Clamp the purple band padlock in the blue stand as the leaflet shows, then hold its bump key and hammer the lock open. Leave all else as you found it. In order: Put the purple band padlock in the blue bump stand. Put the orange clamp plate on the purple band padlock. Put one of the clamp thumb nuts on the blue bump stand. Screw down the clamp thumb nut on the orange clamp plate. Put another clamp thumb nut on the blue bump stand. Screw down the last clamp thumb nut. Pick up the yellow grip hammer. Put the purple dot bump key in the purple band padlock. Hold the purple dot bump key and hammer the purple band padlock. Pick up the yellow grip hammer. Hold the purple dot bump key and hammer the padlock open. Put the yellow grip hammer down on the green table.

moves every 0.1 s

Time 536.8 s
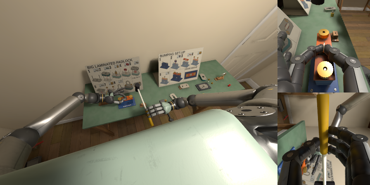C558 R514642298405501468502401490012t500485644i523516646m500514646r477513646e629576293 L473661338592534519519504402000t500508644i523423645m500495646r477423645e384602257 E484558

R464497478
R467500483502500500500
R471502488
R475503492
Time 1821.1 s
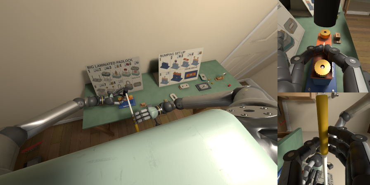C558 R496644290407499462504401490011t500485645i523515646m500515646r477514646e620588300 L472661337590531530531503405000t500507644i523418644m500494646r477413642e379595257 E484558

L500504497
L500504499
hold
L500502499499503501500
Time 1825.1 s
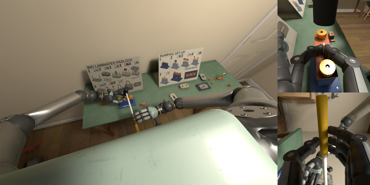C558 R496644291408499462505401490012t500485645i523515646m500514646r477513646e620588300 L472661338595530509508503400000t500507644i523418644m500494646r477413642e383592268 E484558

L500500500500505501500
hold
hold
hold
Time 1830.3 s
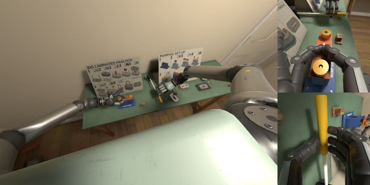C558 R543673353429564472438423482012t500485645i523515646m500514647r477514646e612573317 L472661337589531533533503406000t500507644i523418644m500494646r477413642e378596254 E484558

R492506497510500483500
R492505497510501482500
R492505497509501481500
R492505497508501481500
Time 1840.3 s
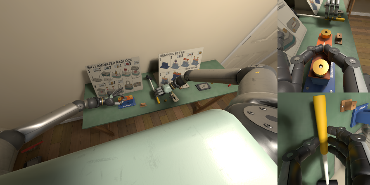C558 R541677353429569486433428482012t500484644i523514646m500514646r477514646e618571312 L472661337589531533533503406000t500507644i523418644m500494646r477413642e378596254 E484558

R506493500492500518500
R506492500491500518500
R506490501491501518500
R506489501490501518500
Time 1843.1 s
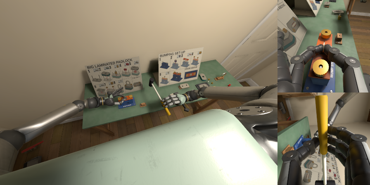C558 R543644315405499468501400499012t500484644i523514646m500513646r477513646e632572291 L472661337589531533533503406000t500507644i523418644m500494646r477413642e377596254 E484558

R463497477504500500500
R459496474504500500500
R457496473504500501500
R457495473503500502500
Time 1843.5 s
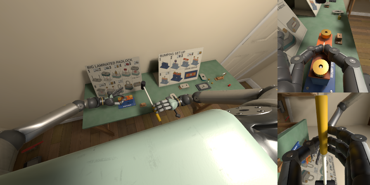C558 R526643305405500468502400494012t500484644i523514646m500513646r477513646e631575291 L472661337589531533533503406000t500507644i523418644m500494646r477413642e378596254 E484558

R458495473503500501500
R461495475503501501500
R464498478503501501500
R467500483
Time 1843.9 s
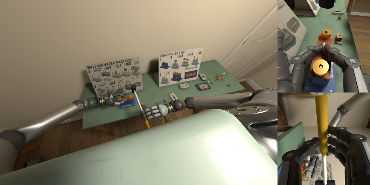C558 R509642295405499469504401491012t500484644i523514646m500513646r477513646e628581292 L472661337589531533533503406000t500507644i523418644m500494646r477413642e378596254 E484558

R471502489
R475503492
R480503494
R485503495e491509506
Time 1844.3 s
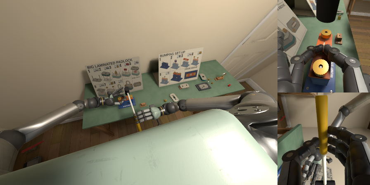C558 R498643291405499468504401490012t500484644i523514646m500513646r477513646e623589293 L472661337589531532533503406000t500507644i523418644m500494646r477413642e378596254 E484558

R492501497
hold
R500499499
hold
R500500499500500501500
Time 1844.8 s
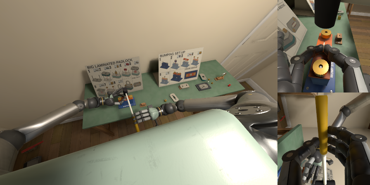C558 R496644291405500469504401490012t500484644i523514646m500513646r477513646e622589294 L472661337589531533533503406000t500507644i523418644m500494646r477413642e378596254 E484558

R498501497499500508500
R496501496497500514500
R496500497498500510500
hold
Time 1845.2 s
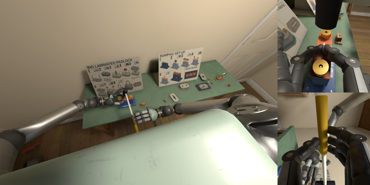C558 R495644290406486469517402494012t500484644i523514646m500513646r477513646e619595293 L472661337589531533533503406000t500507644i523418644m500494646r477413642e378596254 E484558

R500499499501500501500
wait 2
Lt500484491m500524486
Lt500494497m500509496r500499500
Lt500501500m500500501
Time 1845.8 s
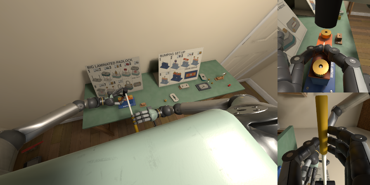C558 R495644290406485469517402493012t500484644i523514646m500513646r477513646e619596293 L472661337589531532533503406000t500508644i523418644m500494646r477413641e378596254 E484558

Lm500499500
Lt500501500r500500501
Lm500500499
Lt500503500m500498499r500501500
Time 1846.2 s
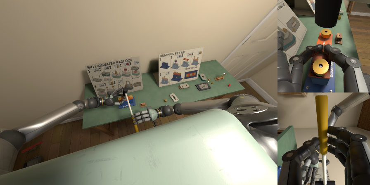C558 R495644290406486469517402493012t500484644i523514646m500513646r477513646e619596293 L472661337589531532533503406000t500509644i523418644m500491647r477413641e378596254 E484558

Lt500507500i500493496m500495499r500495497
Lt500509500i500488493m500494500r500494496
Lt500509501i500485490m500496501r500487491
Lt500508501i500488491r500491493
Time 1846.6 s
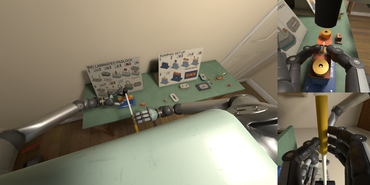C558 R495644290406486469517402493012t500484644i523514646m500513646r477513646e619595293 L472661337589531532533503406011t500515644i523407637m500486646r477411640e378596254 E484558

Li500491493r500488490
Li500496497r500491493
Li500496496
Lt500500501
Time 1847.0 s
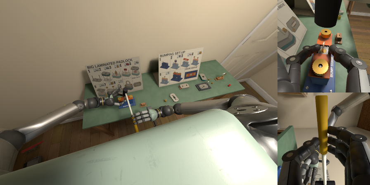C558 R495644290406486469517402493012t500484644i523514646m500513646r477513646e619595293 L472661337589531532533503406016t500520645i523400632m500486647r477399630e378596254 E484558

Lt500499500i500496497r500499499
Lt500498500
Rt500520491i500487495m500486494r500490496 Lt500498500
L500498500501500500500t500497500i500499499
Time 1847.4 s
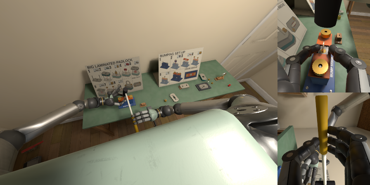C558 R495644290406486469517402493012t500484644i523514646m500513646r477513646e619595293 L472661337589531532533503406015t500519645i523398629m500486647r477398629e378596254 E484558

L499498500t500497500
L499498500t500497500
hold
hold
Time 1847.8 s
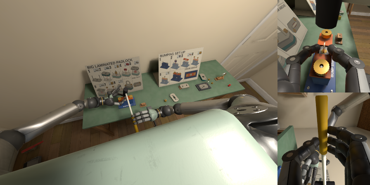C558 R495644290406486469517402493012t500483645i523514646m500513646r477512646e619595293 L472661337589531533533503406012t500516645i523398629m500486647r477398629e378596254 E484558

hold
L500499498
L500499498500499500500
L500499498
hold
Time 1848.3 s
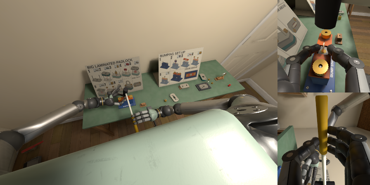C558 R495644290406486469517402493012t500483645i523514646m500513646r477512646e619596293 L472661337589531533534503406012t500516645i523398629m500486647r477398629e377596254 E484558

hold
Lt500498500m500502500
Lt500494500m500505500
Lm500505500
Lt500494500m500505500
Lt500494500m500506500
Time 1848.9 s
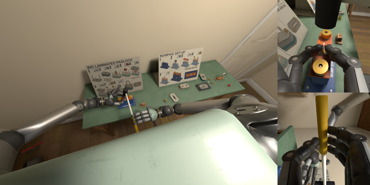C558 R495644290406486469517402493012t500483645i523514646m500513646r477512646e619596293 L472661337589531533534503406002t500510645i523398629m500490647r477398629e377596254 E484558

Lm500506500
Lt500492496i500502502m500513494r500502502
Lt500484491i500506505m500524485r500506505
Lt500478486m500532477
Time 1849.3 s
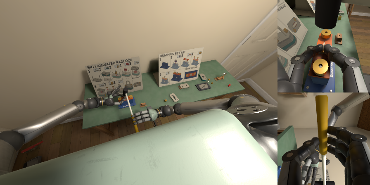C558 R495644290406486469517402493012t500483645i523514646m500513646r477512646e619595293 L472661337589531533534503406000t500507645i523399631m500493647r477400631e378596254 E484558

Lt500479487i500506505m500531479r500506505
Lt500478488i500506505m500532479r500506505
Lt500479488i500506505r500507505
Li500507505r500507505
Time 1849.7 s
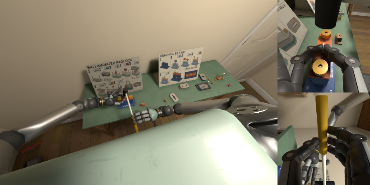C558 R495644290406485469517402493012t500483645i523514646m500513646r477512646e619595293 L472661337589531533534503406000t500507644i523407637m500494646r477407637e377596254 E484558

hold
Lr500505503
hold
hold
Li500502501r500503501
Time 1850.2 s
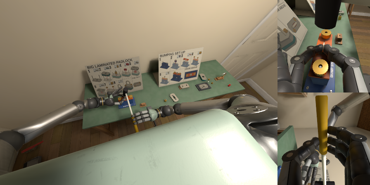C558 R495644290406485469517402493012t500483645i523514646m500513646r477512646e619595293 L472661337589531533534503406000t500507644i523413641m500494646r477416643e377596254 E484558

hold
Li500502501r500503501
Li500503501r500504502
Li500503502r500505502
Li500504502
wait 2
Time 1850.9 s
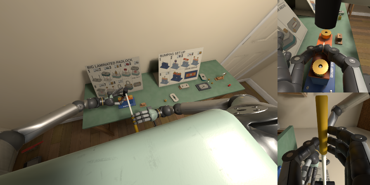C558 R495644290406485469517402493012t500483645i523514646m500513646r477512646e619595293 L472661337589531533534503406000t500507644i523418644m500494646r477422645e377596254 E484558

L500498499
Li500502501
L500497499
L500496499
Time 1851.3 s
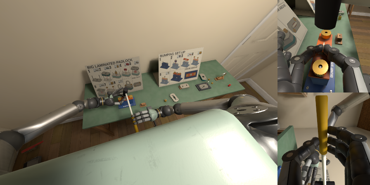C558 R495644290406486469517402493012t500483645i523514646m500513646r477512646e619595293 L472661337589531533534503406000t500507644i523420644m500494646r477422645e377596253 E484558

hold
hold
hold
hold
L500500499
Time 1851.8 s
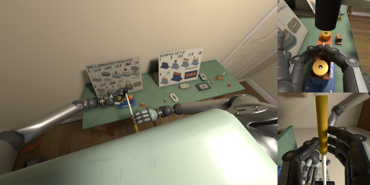C558 R495644290406486469517402493012t500483645i523514646m500513646r477512646e619595293 L472660337589531533534503406000t500507644i523420645m500494646r477422645e377595253 E484558

L500502499
L500504498
L499505498
L500506499
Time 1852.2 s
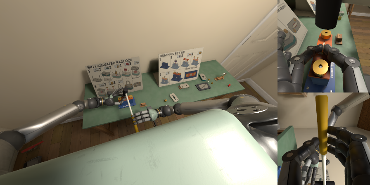C558 R495644290406486469517402493012t500483645i523514646m500513646r477512646e619596294 L472661337589530534534504406000t500507644i523420645m500494646r477422645e378596254 E484558

L500506499
hold
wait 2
L500503498
L500501498
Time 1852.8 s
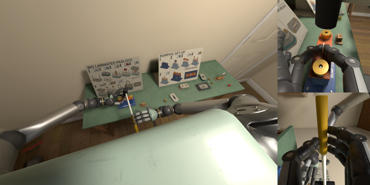C558 R495644290406486469517402493012t500483645i523514646m500513646r477512646e619596294 L472661337589530533534504406000t500507644i523420645m500494646r477422645e378596254 E484558

L500500498
hold
hold
hold
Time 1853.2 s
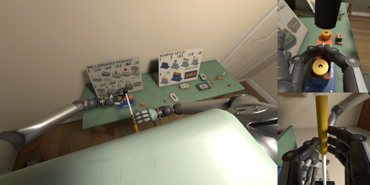C558 R495644290406486469517402493012t500483645i523514646m500513646r477512646e619596293 L472661337589530533534503406000t500507644i523420645m500494646r477422645e378596254 E484558

hold
L500501499
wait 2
L500501499500503501500
L499501500500506501500
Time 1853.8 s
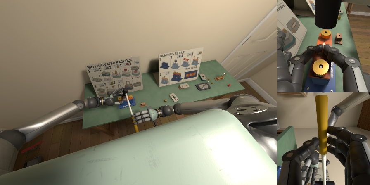C558 R495644290406486469517402493012t500483645i523514646m500513646r477512646e619596294 L472661337590531531531504405000t500507644i523420645m500494646r477422645e378596255 E484558

hold
hold
L500501499500500500500
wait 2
L500501499500502500500
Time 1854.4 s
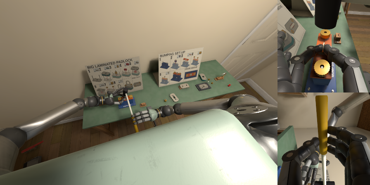C558 R495644290406486469517402493012t500483645i523514646m500513646r477512646e619596293 L472661337591531529529504404000t500507644i523420645m500494646r477422645e379595257 E484558

L499500499500504500500
hold
hold
hold
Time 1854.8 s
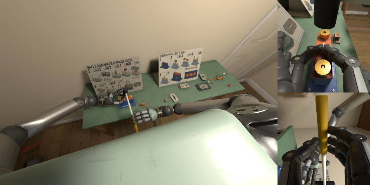C558 R495644290406485469517402493012t500483645i523514646m500513646r477512646e619595293 L472661337592530526526504403000t500507644i523420645m500494646r477422645e379595258 E484558

L500500499500502500500
L500501500500503500500m500533478
hold
hold
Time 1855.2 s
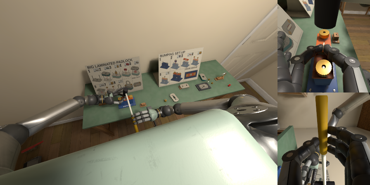C558 R495644290406486469517402493012t500483645i523514646m500513646r477512646e619596293 L472661337593530523523504403000t500507644i523420645m500494646r477422645e380594260 E484558

L499500499500502501500
L499500499500503501500
hold
hold
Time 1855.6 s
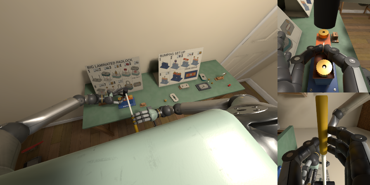C558 R495644290406485469517402493012t500483645i523514646m500513646r477512646e619596293 L472661337593531521520504402000t500507644i523420645m500494646r477422645e380594261 E484558

hold
R500481495506500504500
R499461491512501507500
R492453492516502507500t500521490m500487495r500492497
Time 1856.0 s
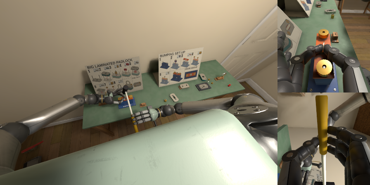C558 R495636288407483468522404485012t500483645i523514646m500513646r477512646e621592293 L472661337593531521520504402000t500507644i523420645m500494646r477422645e380594261 E484558

R485455494515502506500
R489477496
R498506499499499499500
R507547505486497495500
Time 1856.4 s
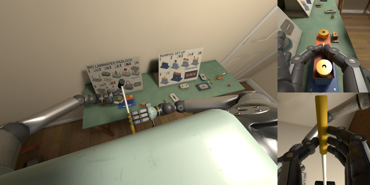C558 R491627287407484467525407475012t500483645i523514646m500513646r477512646e622590294 L472661337593531521520504402000t500507644i523420645m500494646r477422645e380594261 E484558

R514578510475496492500
R517593511470496490500
R513553506
R507475497508501502500i500490496r500488495e514481503
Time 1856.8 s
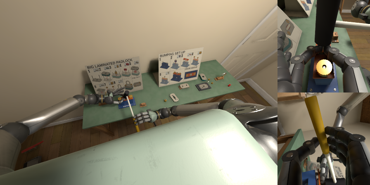C558 R497657291407482468516402508012t500483645i523510645m500513646r477517647e613603292 L472661337593531521521504402000t500507644i523420645m500494646r477422645e380593261 E484558

R503420491525504507500i500495498r500483493e536451506
R499434492521503506500i500489496r500490496
R494495499502500501500
R491533504489498497500
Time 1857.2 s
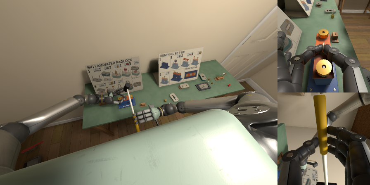C558 R497637290407484468522403486012t500483645i523513646m500513646r477513646e621592294 L472661338593531521521504402000t500507644i523420645m500494646r477422645e380594261 E484558

R494525503
R498507500
R500500498500500500500 L500500499
hold
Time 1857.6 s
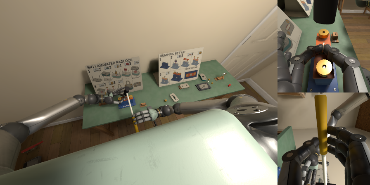C558 R495644290407483468520402495012t500483645i523514646m500513646r477512646e618596294 L472661337593531521521504402000t500507644i523420645m500494646r477422645e380593261 E484558

hold
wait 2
R500500500
hold
R499499500
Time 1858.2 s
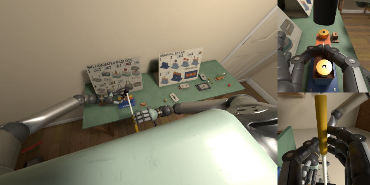C558 R495644290407483468520402495012t500483645i523514646m500513646r477512646e618596294 L472661337593531521520504402000t500507644i523420645m500494646r477422645e380594261 E484558

hold
R500499499
hold
L500501499500501500500
L500501500500503500500
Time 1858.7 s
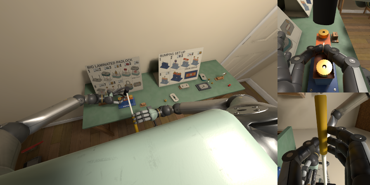C558 R495644290407483468520402495012t500483645i523514646m500513646r477512646e618596294 L472661337593531520520504402000t500507644i523420645m500494646r477422645e380593261 E484558

hold
Ri500488495r500492497
hold
hold
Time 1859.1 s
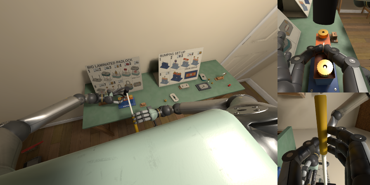C558 R495644291407483468520402495012t500483645i523514646m500513646r477512646e618596294 L472661338593531518518504402000t500507644i523420645m500494646r477422645e381593263 E484558

R504479496508499498500
R504458493515498496500
R490452491517500499500
R476460491514501502500
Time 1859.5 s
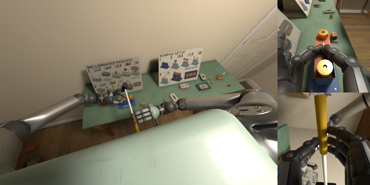C558 R494630288407491465517404479012t500483645i523514646m500513646r477512646e623587295 L472661338593531518518504402000t500507644i523420645m500494646r477422645e380593263 E484558

R481480495
R496507499498499500500
R511545506486498496500
R521577512476497492500
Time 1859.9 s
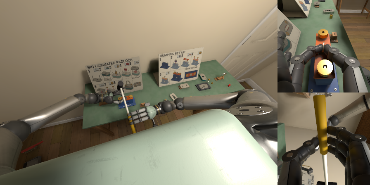C558 R492633288407492464516403482011t500483645i523513646m500513646r477513646e621590296 L472661338593531518518504402000t500507644i523420645m500494646r477422645e381593263 E484558

R525592514471496490500
R521548509
R516475500508501502500i500491497r500488496e518475501
R513422494525503507500i500495498r500483493 L499500499
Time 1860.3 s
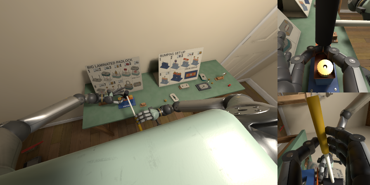C558 R501651292408490463510401501012t500483645i523513646m500513646r477513646e618594295 L472661337593531518518503402000t500507644i523420645m500494646r477422645e381593262 E484558

R505429493522503507500i500490496r500489496
R486490496503501501500i500487495r500492497
R475533499489499497500
R482528500491498498500 Lt500480489
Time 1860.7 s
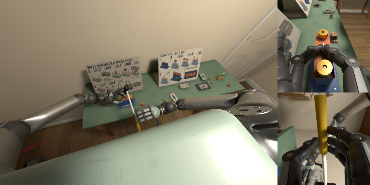C558 R497641291407492464513401491012t500483645i523513646m500513646r477512646e620591296 L472661338593531518518504402000t500507644i523420645m500494646r477422645e380593263 E484558

hold
hold
R501499498
hold
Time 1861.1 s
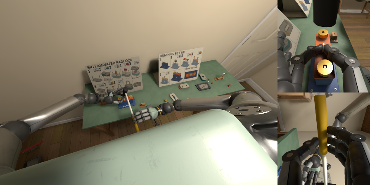C558 R495643290407491463512401493012t500483645i523513646m500513646r477512646e619593296 L472661338593531518518504402000t500507644i523420645m500494646r477422645e380593263 E484558

hold
L500500500500501500500
L500500500500503500500
hold
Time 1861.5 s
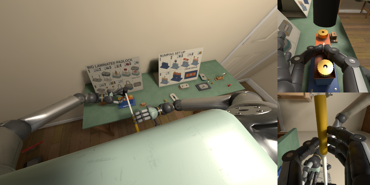C558 R495643291407491463512401493012t500483645i523513646m500513646r477512646e619593296 L472661338594531516516504401000t500507644i523420645m500494646r477422645e381593264 E484558

hold
R504480496507501501500
R504461492513502502500
R490455490515502504500
